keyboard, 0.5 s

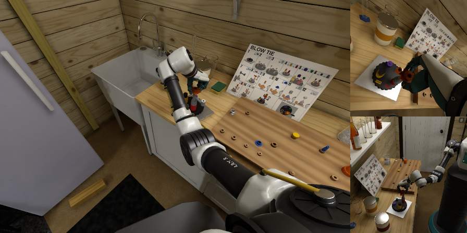R 98 470 591, -1 100 2, 82 0 57, 34, tips 16 22 124, 24 71 125, 6 71 125, -10 42 56, -22 41 51. Base. Head -21 48. Camera 1548, 0 75 67, 100 0 0

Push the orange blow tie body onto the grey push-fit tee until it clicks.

> f5 x15
